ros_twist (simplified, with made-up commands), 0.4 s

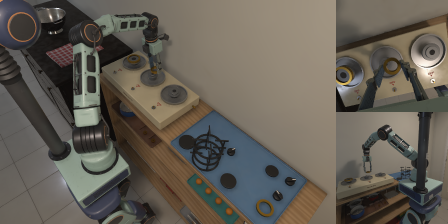R 551 286 177, 9 0 -100, -1 -100 0, 55. Base. Camera -72 -527 980, 43 49 -76, 75 -66 1

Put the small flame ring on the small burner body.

twist: {linear: {x: -0.005, y: 0.059, z: -0.042}, angular: {x: 0.00, y: 0.00, z: 0.00}}
gripper: {position: 0.045}
cmd_vel: {linear: {x: 0.000, y: 0.000}, angular: {z: 0.000}}
